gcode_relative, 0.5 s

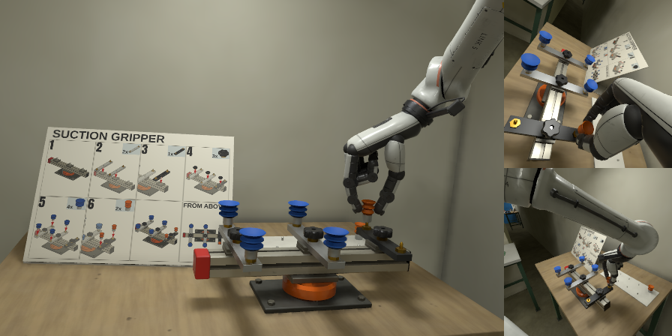R 520 -232 160, -1 0 -100, 70 71 -1, 9, tips 21 45 177, 22 88 178, 9 64 89, -15 61 79, -31 60 72. Base. Camera -34 497 363, 78 -60 -16, -60 -80 6

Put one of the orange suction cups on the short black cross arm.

G91 G1 X-0.4 Y-0.3 Z-8.2 A0.0 B0.0 C0.0 S0.0
M100 (thumb) 0.7 -2.7 0.8
M100 (index) 0.0 1.7 1.0
